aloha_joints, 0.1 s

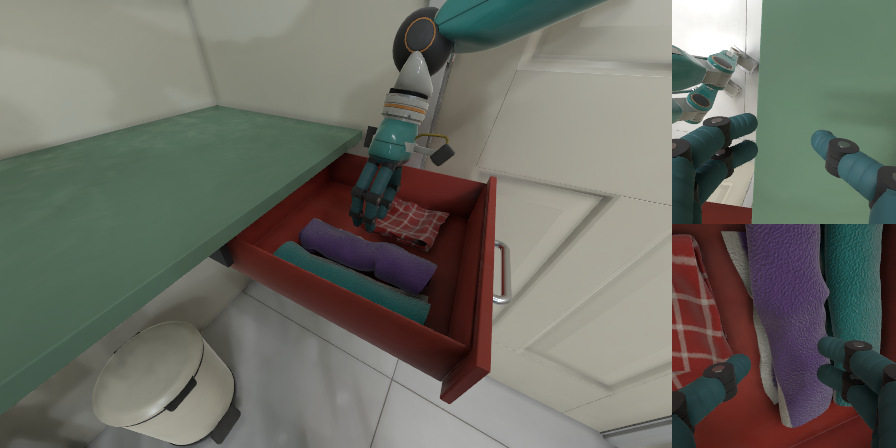R joints 72 68 -83 96 104 -61 -80, 420 -238 812, -14 29 -95, -41 85 32, 50, tips 0 -34 146, 12 33 147, -12 33 146. L joints 98 100 -95 137 101 -72 -90, 285 304 967, -6 -5 -100, 81 58 -8, 40, tips 0 29 145, 12 -28 146, -12 -28 147. Torso joints 482. Base. Head -28 40. Camera 183 -40 1047, 68 -36 -64, -47 -88 0
[1.713, 1.741, -1.653, 2.398, 1.764, -1.259, -1.570, 0.32, 0.000, 0.029, 0.145, 0.012, -0.028, 0.146, -0.012, -0.028, 0.147, 1.252, 1.180, -1.455, 1.682, 1.822, -1.062, -1.392, 0.40, 0.000, -0.034, 0.146, 0.012, 0.033, 0.147, -0.012, 0.033, 0.146, 0.482, 0.000, 0.000, 0.000, -0.489, 0.698]

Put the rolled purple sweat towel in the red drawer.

[1.713, 1.740, -1.653, 2.398, 1.764, -1.259, -1.570, 0.32, 0.000, 0.029, 0.145, 0.012, -0.028, 0.147, -0.012, -0.027, 0.147, 1.260, 1.194, -1.456, 1.699, 1.808, -1.055, -1.352, 0.40, 0.000, -0.034, 0.146, 0.012, 0.034, 0.147, -0.012, 0.032, 0.146, 0.482, 0.000, 0.000, 0.000, -0.488, 0.698]
